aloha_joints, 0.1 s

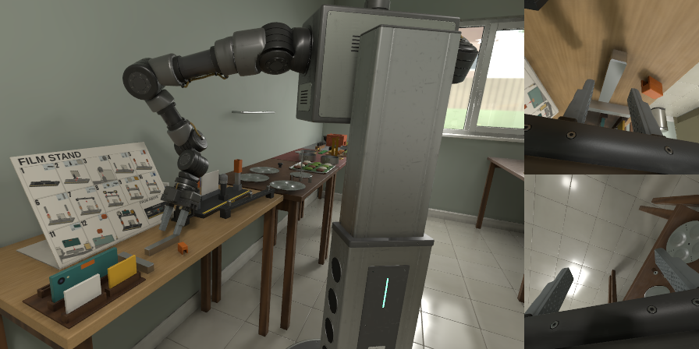R joints 115 30 -116 99 -75 20 157, 544 -250 369, 0 0 -100, 0 100 0, 110. L joints 56 74 -127 115 -60 -33 -81, 78 547 49, -41 29 -86, -58 -82 0, 46. Torso joints 859. Camera -754 396 417, 96 -14 -23, -13 -99 4
[0.983, 1.292, -2.212, 2.015, -1.054, -0.579, -1.422, 0.42, 2.014, 0.523, -2.016, 1.723, -1.302, 0.344, 2.732, 1.00, 0.859]

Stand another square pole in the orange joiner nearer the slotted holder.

[0.968, 1.286, -2.212, 2.001, -1.030, -0.580, -1.434, 0.42, 2.014, 0.524, -2.016, 1.725, -1.302, 0.344, 2.733, 1.00, 0.859]
